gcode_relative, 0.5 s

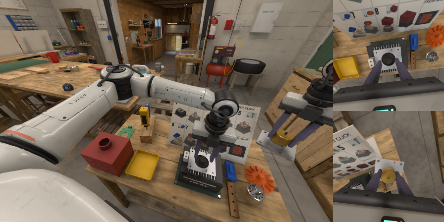R 586 -212 239, 0 0 -100, -32 -95 0, 49. L 437 23 150, 0 0 -100, 19 -98 0, 50. Base. Camera 147 41 576, 70 38 -61, 47 -88 0

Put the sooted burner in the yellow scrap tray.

T1 G91 G1 X0.0 Y0.0 Z0.0 A0.0 B0.0 C0.0 S39.4
T2 G91 G1 X0.5 Y-0.3 Z-24.5
